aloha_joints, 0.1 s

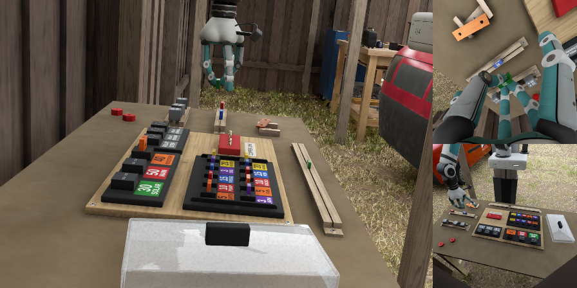R joints 22 42 99 0 39 -20, 569 -208 977, 0 0 -100, 100 -4 0, 4, tips 0 -10 145, 89 -29 145, 6 8 146, -6 8 147, -93 -30 143. Torso joints 814. Base. Camera 592 1027 1153, -3 -96 -26, -100 0 8
[0.387, 0.725, 1.734, -0.002, 0.680, -0.341, 0.02, 0.000, -0.010, 0.145, 0.089, -0.029, 0.145, 0.006, 0.008, 0.146, -0.006, 0.008, 0.147, -0.093, -0.030, 0.143, 0.814, 0.000, 0.000, 0.000]

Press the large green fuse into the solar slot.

[0.287, 0.714, 1.755, 0.003, 0.672, -0.244, 0.15, 0.000, 0.019, 0.121, 0.089, -0.029, 0.145, -0.012, -0.017, 0.124, 0.012, -0.016, 0.123, -0.090, -0.029, 0.144, 0.814, 0.000, 0.000, 0.000]
